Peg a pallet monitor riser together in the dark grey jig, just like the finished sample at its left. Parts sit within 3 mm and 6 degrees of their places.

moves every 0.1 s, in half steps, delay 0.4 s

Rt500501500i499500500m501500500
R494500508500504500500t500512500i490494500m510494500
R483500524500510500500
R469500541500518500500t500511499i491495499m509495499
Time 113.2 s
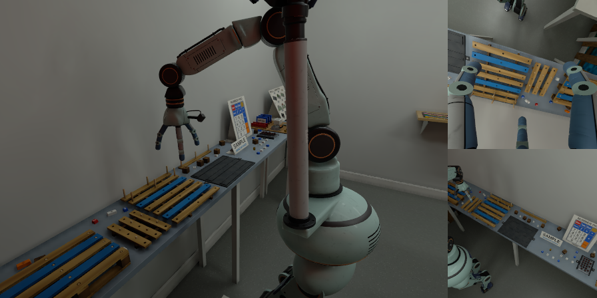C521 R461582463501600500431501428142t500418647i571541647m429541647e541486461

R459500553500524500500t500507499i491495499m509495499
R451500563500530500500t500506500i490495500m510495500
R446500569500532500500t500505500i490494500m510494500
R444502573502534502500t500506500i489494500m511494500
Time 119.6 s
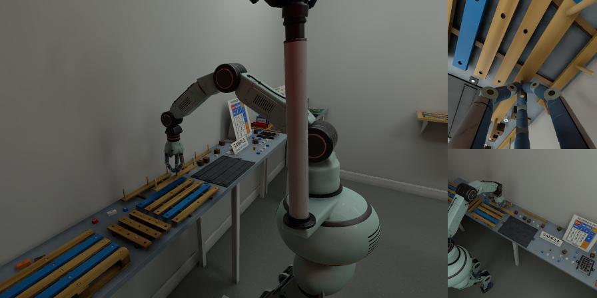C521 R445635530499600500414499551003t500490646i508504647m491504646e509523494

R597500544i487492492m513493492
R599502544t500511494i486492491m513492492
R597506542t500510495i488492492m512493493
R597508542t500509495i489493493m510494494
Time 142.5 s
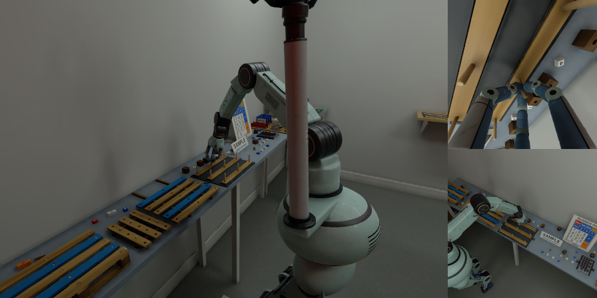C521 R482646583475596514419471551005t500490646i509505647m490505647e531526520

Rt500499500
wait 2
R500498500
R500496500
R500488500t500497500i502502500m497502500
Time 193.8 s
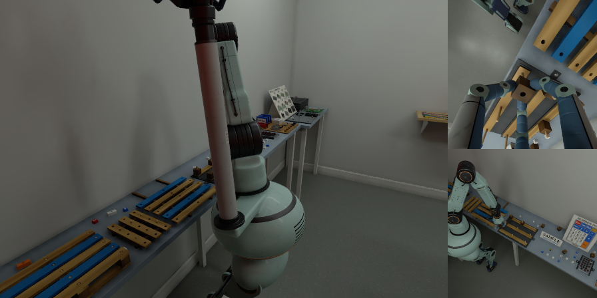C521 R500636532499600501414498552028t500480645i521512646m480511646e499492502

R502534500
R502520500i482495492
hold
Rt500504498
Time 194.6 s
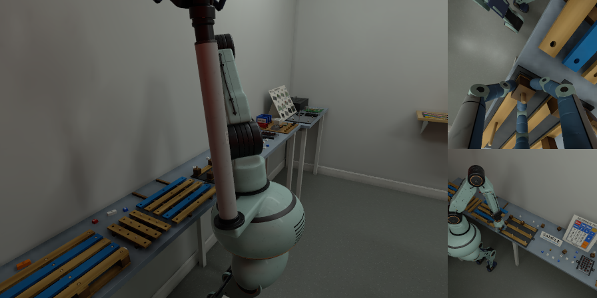C521 R500648532498600501414498551028t500480645i521512645m480511645e497500514

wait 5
Ri484494493m516494493
Rt500502499i491498497m508498497
Rt500499500i500500501m500501500
R500502500t500498500i502501500m498501500
Rt500496500i504502500m497502500
Rt500493501i505503500m495503500
Rt500493501i505504500m495504500
Rt500494502i502502501m497503501
Rt500497501
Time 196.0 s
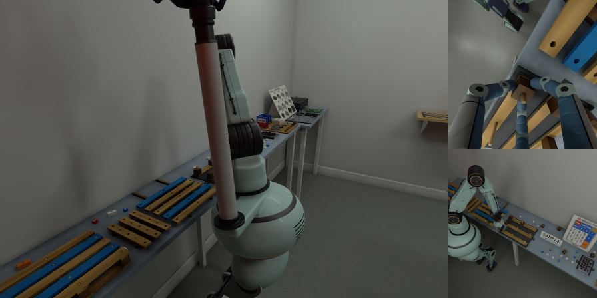C521 R500649532498600501414498551031t500479645i522512646m479511646e497500514

Rt500498501
Rt500499500
R500498500
R500496500t500499500i501500500m499500500
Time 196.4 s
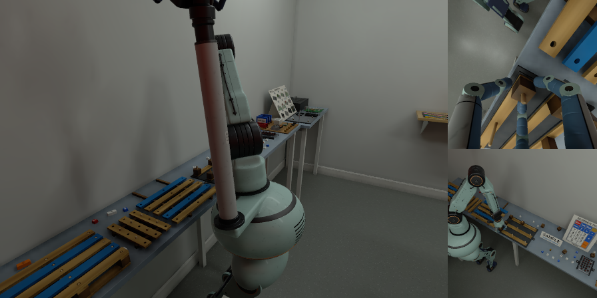C521 R500649532498600501414498551044t500471646i527515646m474515646e497500514

R500488500t500497500i502502500m497501500
R498478500t500499500i501501500m499500500
R498462500t500499500i501501500m499501500
R500446500
R502442498
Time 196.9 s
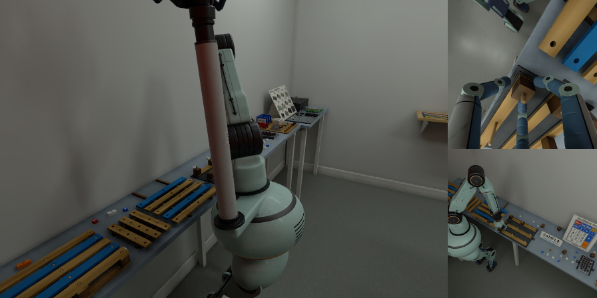C521 R500648532498600501414498551046t500469647i527515647m473515647e497500514

R500444500
R500454500
R500466500
R500480500
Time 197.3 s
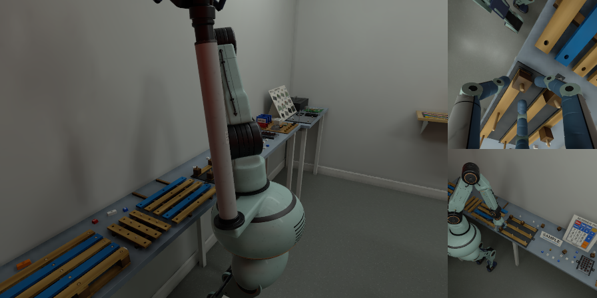C521 R500640532498600501414498551049t500468647i528516647m472516647e499494506

hold
hold
R500500500
hold
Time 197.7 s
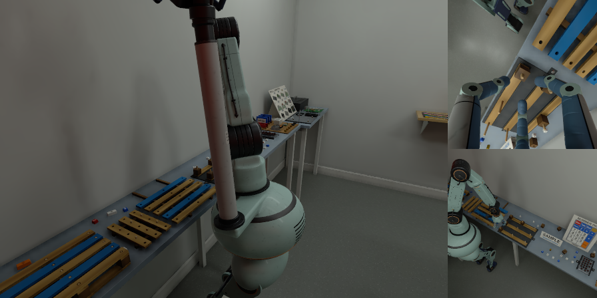C521 R500630532499600501414498551049t500468647i528516647m472516647e501488495

hold
B499497500
B497492500
B495487500
B494483500
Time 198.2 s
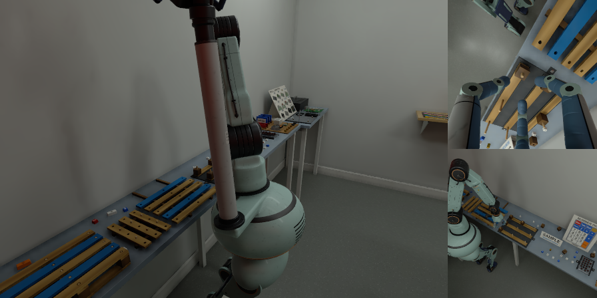C521 R500629532499600501414498551049t500468647i528516647m472516647e501487494

B492479499
B490474499
B489471500
B488468500
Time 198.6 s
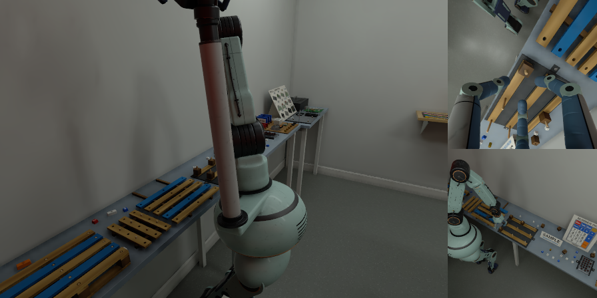C521 R504629535499600501414498551049t500468647i528516647m472516647e504487496

B488467499
B487465499
B486464499
B487464500
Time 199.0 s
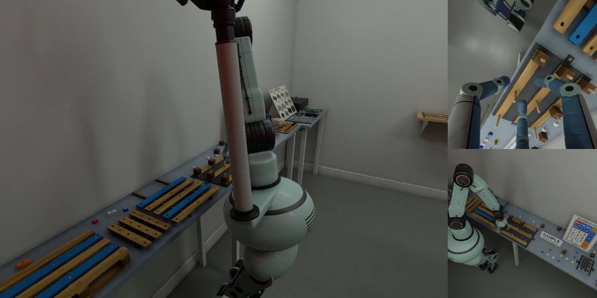C521 R514629542499600501414498551049t500468647i528516647m472516647e513487503

B487464500
B487465499
B487467499
B489470499
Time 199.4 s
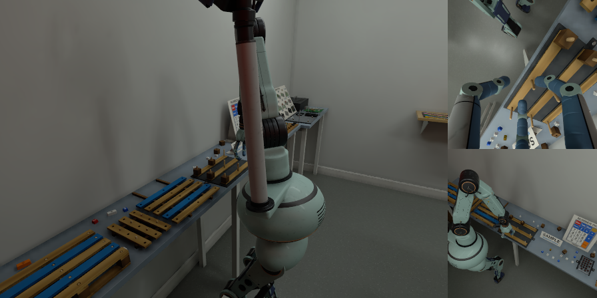C521 R527629553499600501414498551049t500468647i528516647m472516647e526487513

B490473500
B491477500
B493481500
B495485499
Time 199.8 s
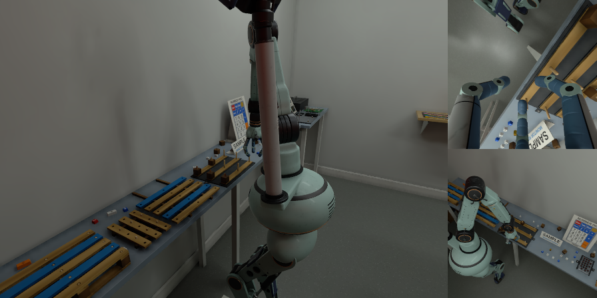C521 R538629562499600501414498551049t500468647i528516647m472516647e539487524

B496489500
hold
B499498500
B500498500
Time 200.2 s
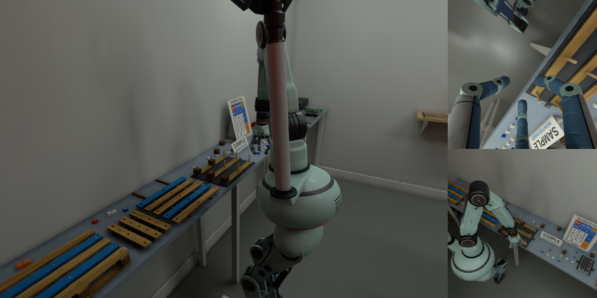C521 R548629570498600501414498551049t500468647i528516647m472516647e548487531

B500496500
B500494500
B500492500
B500489500
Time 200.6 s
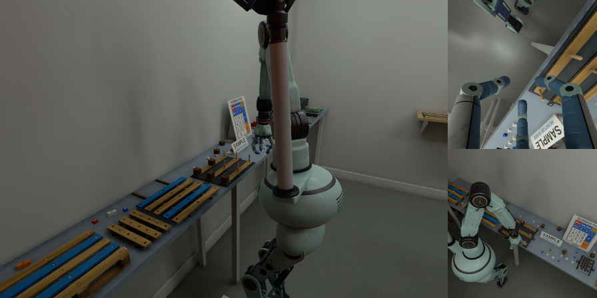C521 R550629571499600501414498552049t500468647i528516647m472516647e550487533

B500487500
B500486500
B500484500
B500482500
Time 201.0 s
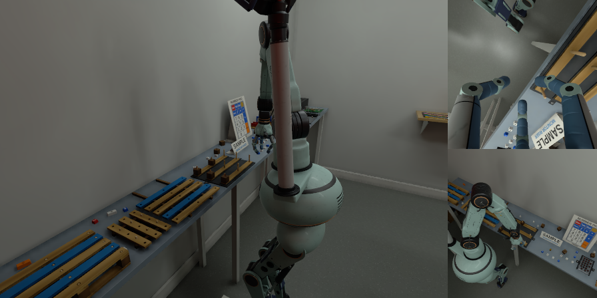C521 R551629573499600501414498551049t500468647i528516647m472516647e551487535

B500480500
B500478500
B500476499
B501475499
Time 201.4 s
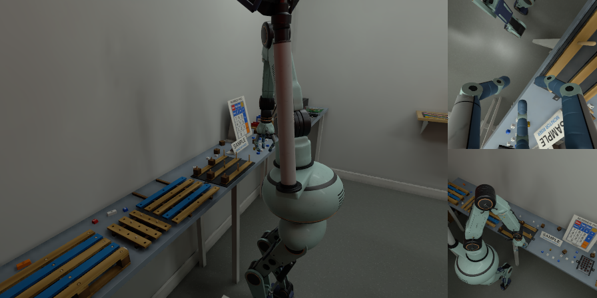C521 R554629579499600501414498551049t500468647i528516647m472516647e554487540

B501474500
B500472500
B500471500
B500469500
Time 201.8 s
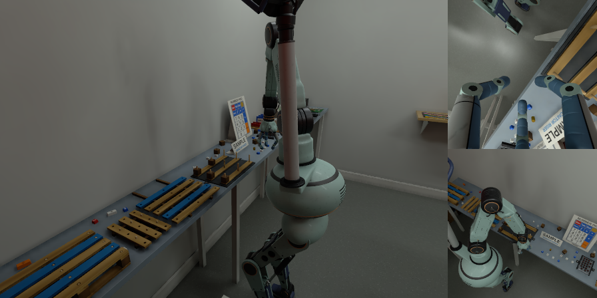C521 R560629588499600501414498552049t500468647i528516647m472516647e559487548

B500468500
B500466500
B500465500
B500464500
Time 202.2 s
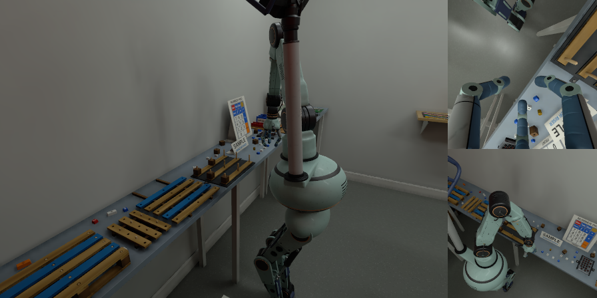C521 R566629599499600501414498552049t500468647i528516647m472516647e566487559

B501464500
B501463500
B500462500
B500461500
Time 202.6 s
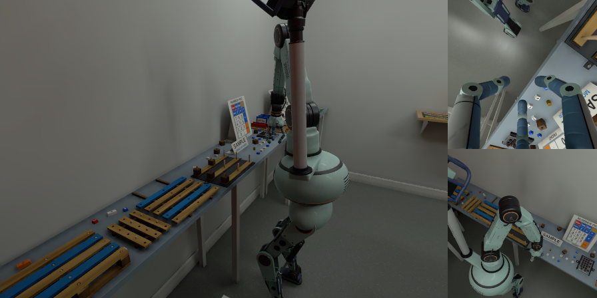C521 R574629612499600501414498552049t500468647i528516647m472516647e573487572

B500461500
B500460500
B500461500
B501460500
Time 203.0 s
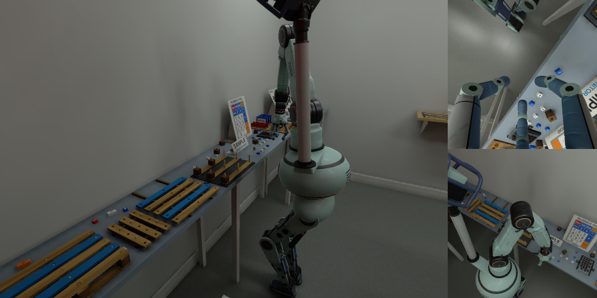C521 R582629626499600501414498552049t500468647i528516647m472516647e582487586

B501460500
B500460499
B500461499
B500460500
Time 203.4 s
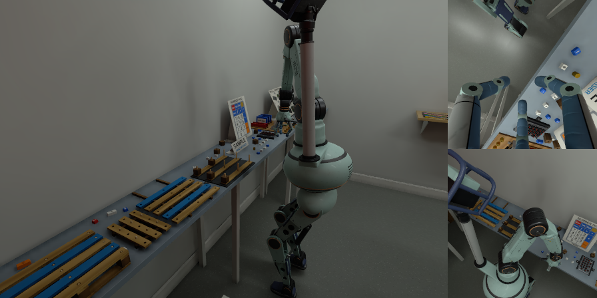C521 R591629641499600501414498552049t500468647i528516647m472516647e591487601

B500461500
B500462500
B501463500
B501463500
